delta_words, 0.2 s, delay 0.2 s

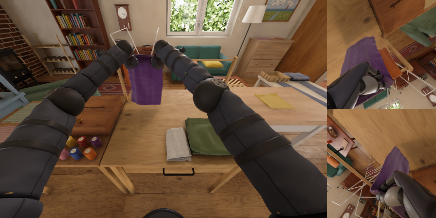R -30 208 725, -19 -8 98, -2 100 7, 0, tips 16 40 125, 21 51 126, 6 52 126, -12 47 122, -28 49 109. L -221 208 725, -18 -8 98, 2 -100 -8, 0, tips 17 -42 126, 22 -55 127, 8 -50 127, -13 -49 122, -28 -49 109. Base. Head 0 41. Camera 1437, 0 66 75, 100 0 0

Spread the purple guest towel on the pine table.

R down 17 near 2 tipnear 3 tipright 1 open 1t504538479i498478489m499488493r500500500l500500500 L left 1 down 26 near 2 tipnear 3 tipright 1t503458478i497524489m497513493r500501499l500500500 B500500500
